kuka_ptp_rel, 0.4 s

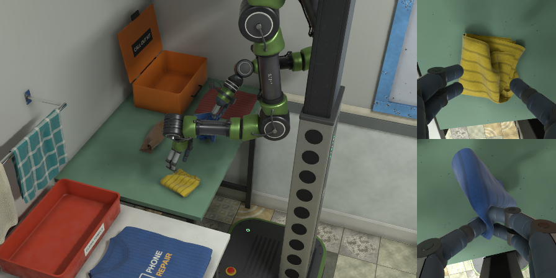R joints -27 -34 119 32 -47 107, 312 -79 137, 34 0 -94, -19 -98 -7, 0, tips 0 -7 141, 12 9 145, -12 12 145. L joints 15 -17 106 37 -101 61, 352 221 103, 14 0 -99, -25 -97 -4, 54, tips 0 36 145, 12 -35 147, -12 -35 146. Torso joints 799. Base. Camera -278 1647 1401, 27 -75 -60, -94 -34 1

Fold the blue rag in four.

R: GRIP(0.0)
L: GRIP(54.5)
